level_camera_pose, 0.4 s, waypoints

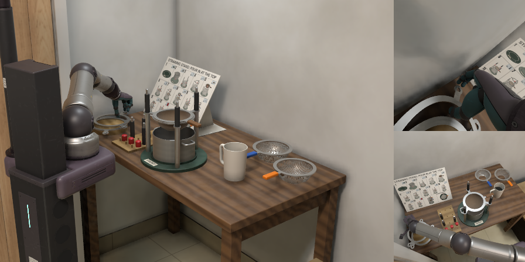R -345 903 2539, 8 98 18, 40 -19 90, 61, tips 15 9 124, 24 85 125, 7 85 125, -9 41 66, -21 39 60. Base. Camera 937, 0 36 93, 100 -1 0
R414726885508598518540481590061t500500500i500500500m500500500r500500500l500500500 B500500500

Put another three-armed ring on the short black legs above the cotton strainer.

R414727885508598518540481590056t500506500i500494500m500494500
